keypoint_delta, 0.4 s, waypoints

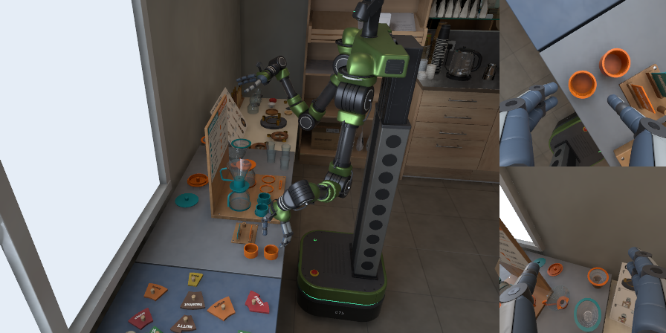R -38 678 1914, -91 34 -25, -27 0 96, 126, tips 0 -75 146, 12 74 147, -12 74 147. L 86 994 1108, -18 97 -18, -72 0 70, 73, tips 0 46 145, 12 -44 147, -12 -45 147. Base. Camera 1075, 0 52 85, 100 1 0

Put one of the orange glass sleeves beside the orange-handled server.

R500500500500500500500500500t500500500i500500500 L491553493506500490493499505t500494500i500505500m500504500 B500500500
